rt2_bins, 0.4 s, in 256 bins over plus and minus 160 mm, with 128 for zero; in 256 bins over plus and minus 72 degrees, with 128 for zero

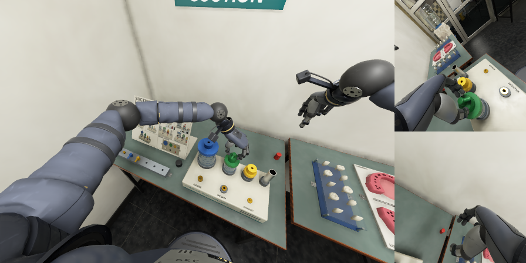R 561 -300 1151, 0 0 -100, 94 -34 0, 52, tips 15 13 124, 24 80 126, 7 80 125, -10 40 66, -21 39 60. L 483 -86 971, 0 0 -100, 21 98 0, 31, tips 15 -24 125, 24 -69 125, 6 -69 126, -10 -40 66, -21 -39 60. Base. Camera 129 14 1471, 67 13 -73, 19 -98 0

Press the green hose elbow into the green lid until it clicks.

0 128 128 128 128 128 128 117 128 128 128 128 128 128 128 128 128 128 128 128 128 128 128 128 128 127 128 128 128 173 128 128 128 128 128 128 128 128 128 128 128 128 128 128 128 128 128 128
